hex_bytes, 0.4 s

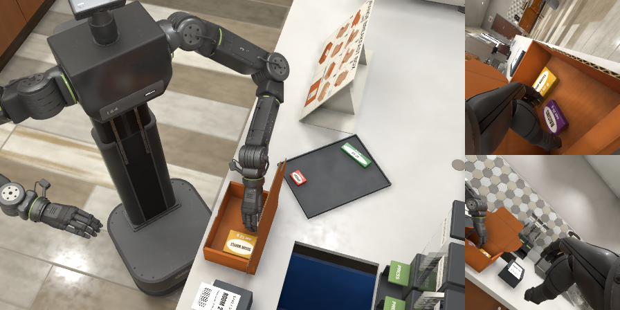R -403 1171 584, 61 76 -20, 73 -65 -23, 62, tips 13 2 105, 18 76 105, 4 77 105, -10 77 102, -23 78 91. L 20 1397 725, 25 97 -8, 32 0 95, 68, tips 13 1 104, 17 -80 105, 3 -80 106, -10 -80 102, -23 -79 90. Base. Camera 2323, -3 83 56, 100 3 0

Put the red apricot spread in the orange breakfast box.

7FC8018038008008003BB8008008008008008008008008008008008008008008007459264C87F2834748260800800800800800800800800800800800800800800800800800800
